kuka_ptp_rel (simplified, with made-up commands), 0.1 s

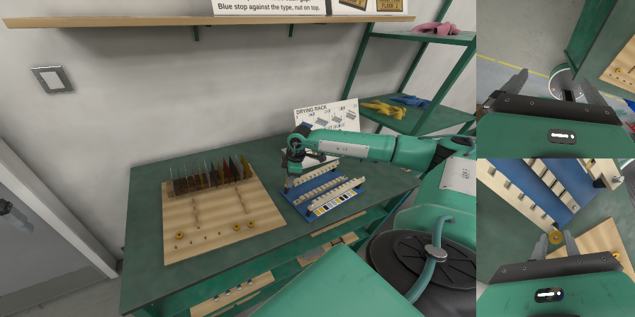R joints 70 83 -82 108 -95 79 155, 473 -508 85, -1 1 -100, -77 64 1, 34. L joints 99 55 -88 107 98 -97 53, 553 288 264, 0 0 -100, 0 -100 0, 110. Torso joints 625. Base. Head -32 38. Camera 128 -46 628, 67 -41 -62, -53 -85 0

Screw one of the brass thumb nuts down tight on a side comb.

R: PTP_REL {A1 -0.01, A2 -0.02, A3 0.01, A4 -0.02, A5 0.00, A6 0.03, A7 -0.85}
R: GRIP(41.4)
